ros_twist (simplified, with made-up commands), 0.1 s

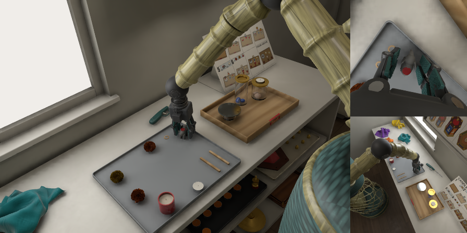R 793 -171 35, 5 -11 -99, -89 -46 0, 52. Base. Camera 4 439 876, 64 -46 -61, -63 -77 -8

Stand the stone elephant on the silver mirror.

twist: {linear: {x: 0.000, y: 0.000, z: 0.000}, angular: {x: 0.00, y: 0.00, z: 0.00}}
gripper: {position: 0.026}
cmd_vel: {linear: {x: 0.000, y: 0.000}, angular: {z: 0.00}}
